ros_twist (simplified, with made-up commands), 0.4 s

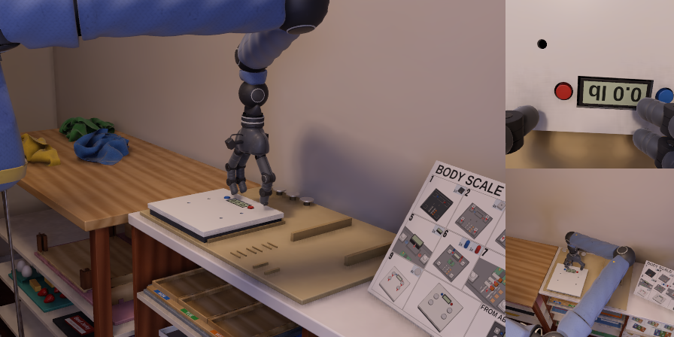R 782 -68 77, 0 2 -100, -1 100 2, 88, tips 0 -58 177, 15 52 178, -15 52 178. Base. Camera -240 -1405 588, 59 77 -26, 80 -61 2

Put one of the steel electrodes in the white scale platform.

twist: {linear: {x: 0.224, y: -0.026, z: 0.002}, angular: {x: 0.02, y: -0.03, z: 0.00}}
gripper: {position: 0.057}
thumb: {thumb_x: 0.000, thumb_y: 0.030, thumb_z: -0.010}
index: {index_x: 0.000, index_y: -0.037, index_z: -0.044}
middle: {middle_x: 0.000, middle_y: -0.039, middle_z: -0.044}
cmd_vel: {linear: {x: 0.000, y: 0.000}, angular: {z: 0.000}}
